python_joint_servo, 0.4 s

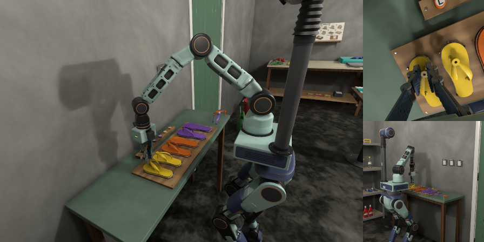R joints -17 44 23 93 -22 47 57, 478 299 54, 0 1 -100, -12 -99 -1, 14. Torso joints 345. Base. Camera -40 858 612, 44 -78 -44, -88 -47 -6
arm.servo_j([-0.299, 0.762, 0.406, 1.628, -0.379, 0.823, 0.987])
arm.gripper.move(0.014)
torso.move(0.345)
base.move(0.000, 0.000, 0.000)

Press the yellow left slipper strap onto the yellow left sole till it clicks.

arm.servo_j([-0.298, 0.757, 0.408, 1.626, -0.376, 0.830, 0.986])
arm.gripper.move(0.000)
